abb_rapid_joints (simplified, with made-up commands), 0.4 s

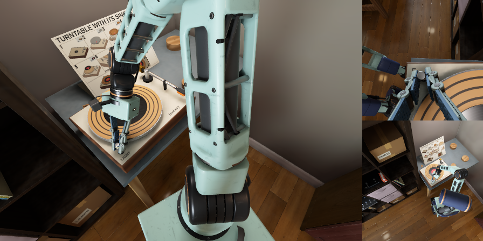R joints 26 21 36 124 17 54 -129, 333 147 923, -29 39 -87, 80 60 0, 15. Torso joints 314. Base. Head -29 53. Camera -16 99 1442, 52 -29 -80, -49 -87 0
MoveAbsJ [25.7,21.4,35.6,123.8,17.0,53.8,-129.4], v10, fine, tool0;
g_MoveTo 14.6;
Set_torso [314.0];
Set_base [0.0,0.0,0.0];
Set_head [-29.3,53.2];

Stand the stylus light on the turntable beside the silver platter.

MoveAbsJ [25.8,21.5,35.6,123.9,17.0,53.7,-129.5], v10, fine, tool0;
g_MoveTo 30.0;
